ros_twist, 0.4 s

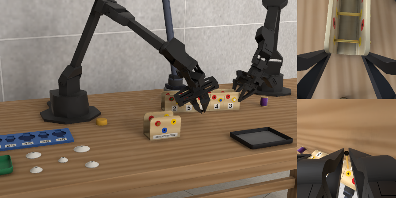R 304 -64 39, -30 47 -83, -22 -88 -42, 9. L 222 156 41, -10 -48 -87, -97 23 -1, 60. Camera 1324 -754 404, -87 41 -26, 43 91 1

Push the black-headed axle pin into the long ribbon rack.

right_twist: {linear: {x: -0.011, y: 0.005, z: 0.002}, angular: {x: -0.01, y: 0.01, z: 0.00}}
right_gripper: {position: 0.000}
left_twist: {linear: {x: 0.000, y: 0.000, z: 0.000}, angular: {x: 0.00, y: 0.00, z: 0.00}}
left_gripper: {position: 0.050}
